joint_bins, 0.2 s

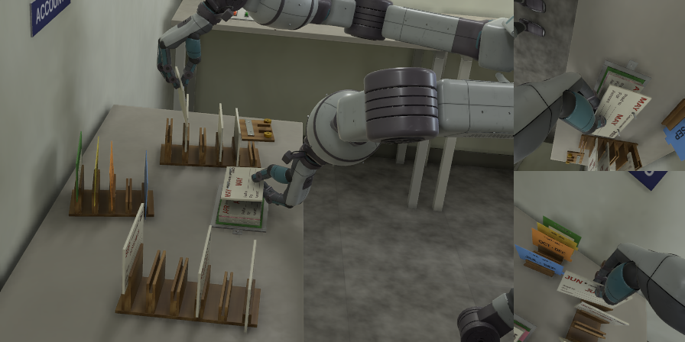R joints 115 40 -73 78 66 -73 32, 935 -232 246, -5 1 -100, 99 9 -5, 0, tips 17 47 152, 32 64 153, 10 67 154. L joints 131 31 -125 117 48 -34 -103, 712 -52 70, 74 -61 -29, 33 -5 94, 3, tips 22 -45 153, 31 -67 155, 6 -69 154. Torso joints 406. Base. Camera 710 1671 907, 1 -91 -42, -100 -5 8

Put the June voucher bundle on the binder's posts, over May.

133 117 122 124 143 104 136 0 128 128 128 128 128 128 128 129 129 137 123 121 119 187 141 91 11 128 131 128 128 125 128 128 125 128 128 128 128 128
